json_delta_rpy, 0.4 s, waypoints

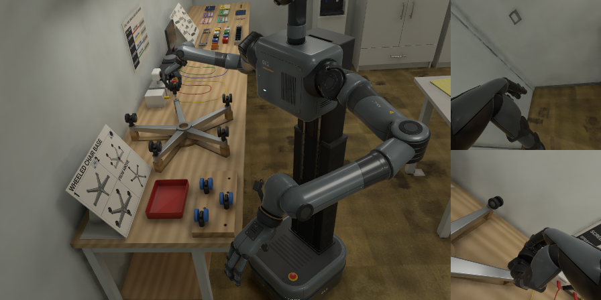R 165 -799 170, 0 2 -100, 76 -65 -1, 45, tips 17 15 124, 26 76 125, 6 77 125, -14 43 56. L 594 379 245, 0 0 -100, -100 0 0, 96, tips 17 13 122, 29 -106 123, 6 -107 125, -18 -107 121. Base. Camera 916 840 1032, -43 -68 -60, -80 59 -9

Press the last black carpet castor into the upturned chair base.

{"right": {"position": {"x": -24.2, "y": -43.9, "z": -21.0}, "rotation": {"roll": -0.4, "pitch": 0.2, "yaw": -0.1}, "grip": 0.31, "thumb": {"thumb_x": 3.4, "thumb_y": 36.1, "thumb_z": -10.2}, "index": {"index_x": -2.0, "index_y": -19.1, "index_z": -4.0}, "middle": {"middle_x": 0.0, "middle_y": -17.7, "middle_z": -5.2}, "ring": {"ring_x": 0.2, "ring_y": 0.1, "ring_z": 0.0}}, "left": {"position": {"x": 0.2, "y": 0.4, "z": -0.2}}, "base": {"forward": -0.3, "left": 0.0, "turn_left": 0.0}}
